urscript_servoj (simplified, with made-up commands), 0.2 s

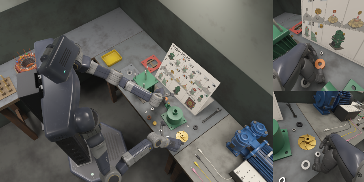R joints 77 41 -97 91 17 -50 68, 529 -286 33, 18 29 -94, 85 -53 0, 18, tips 17 24 106, 17 70 107, 6 44 74, -10 40 66, -21 39 60. L joints -16 46 -47 44 -9 -88 136, 596 34 18, 36 -8 -93, -22 -98 0, 29, tips 16 -16 107, 16 -78 108, 6 -44 74, -10 -40 66, -21 -39 60. Torso joints 576. Base. Camera 198 -695 1466, 13 50 -86, 95 -31 -3
right: servoj([1.3370, 0.7186, -1.7016, 1.5835, 0.3024, -0.8736, 1.1833])
right: rq_move(208)
right: set_thumb([0.017, 0.024, 0.106])
right: set_index([0.017, 0.070, 0.107])
right: set_middle([0.006, 0.044, 0.074])
right: set_ring([-0.010, 0.040, 0.066])
right: set_little([-0.021, 0.039, 0.060])
left: servoj([-0.2729, 0.8041, -0.8233, 0.7637, -0.1642, -1.5390, 2.3684])
left: rq_move(177)
left: set_thumb([0.016, -0.016, 0.107])
left: set_index([0.016, -0.078, 0.108])
left: set_middle([0.006, -0.044, 0.074])
left: set_ring([-0.010, -0.040, 0.066])
left: set_little([-0.021, -0.039, 0.060])
set_torso([0.576])
set_base([0.000, 0.000, 0.0000])

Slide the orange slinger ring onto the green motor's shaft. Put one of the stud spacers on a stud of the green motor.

right: servoj([1.3304, 0.6533, -1.6711, 1.5775, 0.1986, -0.9163, 1.2692])
right: rq_move(209)
right: set_index([0.017, 0.070, 0.108])
right: set_middle([0.006, 0.044, 0.075])
right: set_ring([-0.010, 0.041, 0.066])
right: set_little([-0.020, 0.039, 0.060])
left: servoj([-0.2999, 0.8061, -0.8217, 0.7018, -0.1714, -1.5061, 2.4022])
left: rq_move(190)
left: set_thumb([0.017, -0.021, 0.106])
left: set_index([0.017, -0.074, 0.108])
left: set_middle([0.006, -0.044, 0.075])
left: set_ring([-0.010, -0.040, 0.067])
set_base([0.000, 0.000, -0.0004])
